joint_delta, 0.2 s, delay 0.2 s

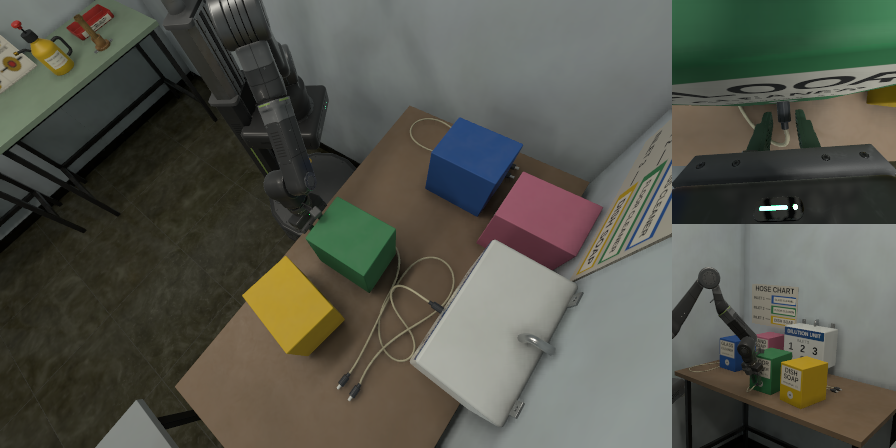R joints 68 47 91 34 27 -69, 263 -484 65, 35 -18 -92, -46 -89 0, 29. Torso joints 488. Base. Camera 508 -836 946, -21 39 -90, 97 15 -17

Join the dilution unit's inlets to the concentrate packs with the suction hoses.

R506402533430532640500 B500500500
